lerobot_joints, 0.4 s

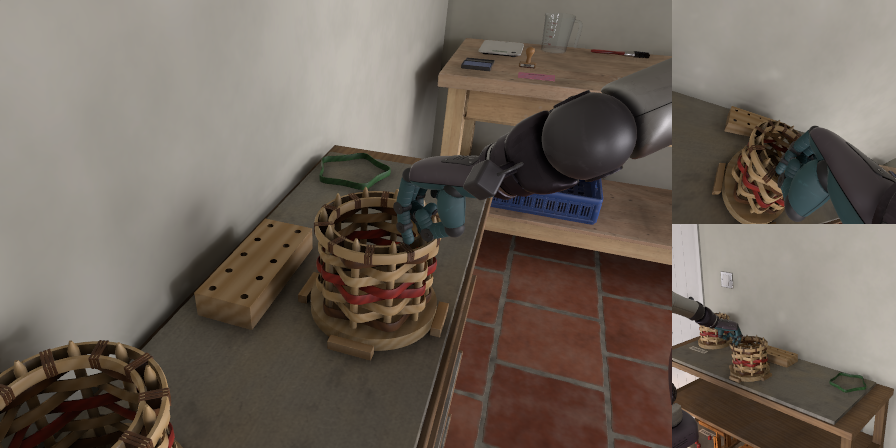R joints -39 0 -14 116 -60 41 92, 501 88 173, 25 -4 -97, 87 -43 25, 0, tips 21 44 80, 18 50 122, 6 44 75, -11 52 119, -22 39 60. Torso joints 581. Base. Camera 390 637 525, 31 -80 -52, -93 -36 1
{"j1.pos": -38.9, "j2.pos": -0.3, "j3.pos": -14.1, "j4.pos": 116.2, "j5.pos": -60.1, "j6.pos": 41.2, "j7.pos": 91.6, "grip.pos": 0, "thumb_x.pos": 21.3, "thumb_y.pos": 44.0, "thumb_z.pos": 80.3, "index_x.pos": 18.5, "index_y.pos": 49.6, "index_z.pos": 121.9, "middle_x.pos": 5.8, "middle_y.pos": 43.8, "middle_z.pos": 74.6, "ring_x.pos": -11.4, "ring_y.pos": 52.2, "ring_z.pos": 119.4, "little_x.pos": -22.4, "little_y.pos": 38.8, "little_z.pos": 59.8, "t1.pos": 581.4, "forward.pos": 0.0, "left.pos": 0.0, "turn_left.pos": 0.0}

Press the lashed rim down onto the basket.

{"j1.pos": -38.8, "j2.pos": -0.4, "j3.pos": -14.0, "j4.pos": 115.7, "j5.pos": -59.0, "j6.pos": 41.6, "j7.pos": 90.3, "grip.pos": 0, "thumb_x.pos": 21.3, "thumb_y.pos": 44.1, "thumb_z.pos": 80.3, "index_x.pos": 19.1, "index_y.pos": 51.4, "index_z.pos": 123.0, "middle_x.pos": 6.6, "middle_y.pos": 43.0, "middle_z.pos": 74.3, "ring_x.pos": -12.2, "ring_y.pos": 52.6, "ring_z.pos": 120.4, "little_x.pos": -22.2, "little_y.pos": 39.0, "little_z.pos": 60.1, "t1.pos": 581.0, "forward.pos": 0.0, "left.pos": 0.0, "turn_left.pos": 0.0}
